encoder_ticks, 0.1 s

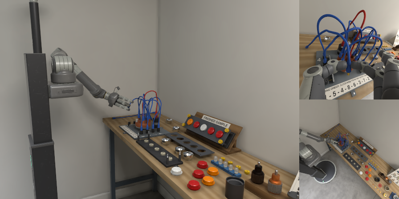R joints -87 77 -46 133 79 -25 112, 539 40 180, 76 -52 -39, -46 -85 26, 7, tips 0 -17 156, 30 95 176, 0 14 159, -30 100 174. Torso joints 978. Base. Camera -228 -1531 558, 50 84 -18, 86 -51 1
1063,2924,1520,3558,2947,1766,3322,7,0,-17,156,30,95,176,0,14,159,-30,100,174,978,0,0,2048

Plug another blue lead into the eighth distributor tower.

1121,2980,1573,3553,2964,1627,3537,0,0,0,146,30,95,176,0,-14,140,-30,100,175,976,0,0,2048
